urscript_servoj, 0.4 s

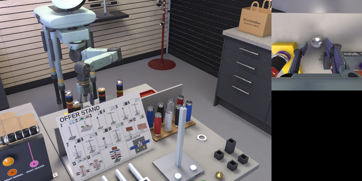R joints -30 101 83 93 79 96 116, 737 -157 41, 0 0 -100, -1 100 0, 56. Torso joints 528. Base. Camera 2056 -601 918, -74 45 -50, 52 85 -1
servoj([-0.5298, 1.7633, 1.4467, 1.6195, 1.3741, 1.6822, 2.0202])
rq_move(135)
set_torso([0.528])
set_base([0.000, 0.000, 0.0000])

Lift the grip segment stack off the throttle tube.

servoj([-0.6253, 1.8204, 1.4089, 1.7569, 1.4828, 1.6106, 1.9791])
rq_move(129)
set_base([0.000, 0.000, 0.0001])
